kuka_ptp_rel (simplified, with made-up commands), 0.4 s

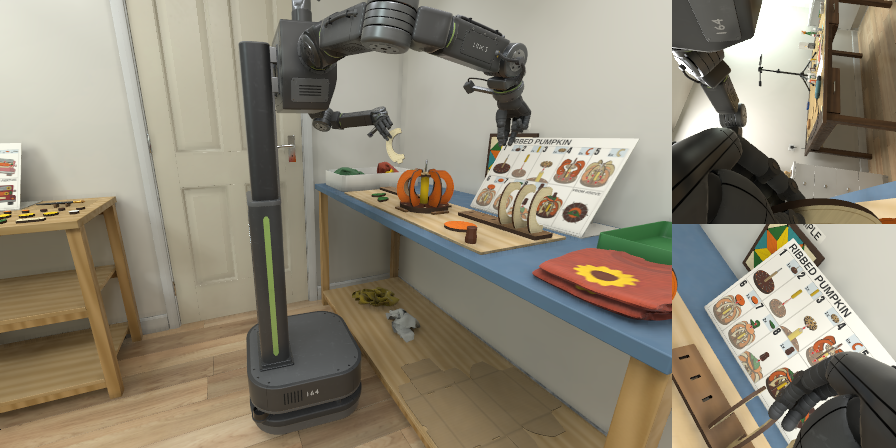R joints 29 84 -38 96 96 -46 -21, 488 -438 1063, 0 0 -100, 90 43 0, 24, tips 13 21 104, 20 57 105, 5 57 105, -9 33 56, -18 33 50. L joints 38 48 -56 111 124 -56 -115, 384 31 1069, 22 -71 -67, 71 59 -39, 0, tips 12 -32 104, 20 -44 105, 5 -45 105, -9 -36 47, -18 -35 43. Torso joints 861. Base. Camera -162 -1119 1088, 26 92 -28, 96 -28 -1

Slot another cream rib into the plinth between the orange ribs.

R: PTP_REL {A1 0.13, A2 -0.22, A3 0.03, A4 -0.18, A5 -0.13, A6 -0.21, A7 -0.01}
R: GRIP(24.1)
L: PTP_REL {A1 4.17, A2 -4.52, A3 -11.91, A4 16.95, A5 -57.43, A6 12.94, A7 64.63}
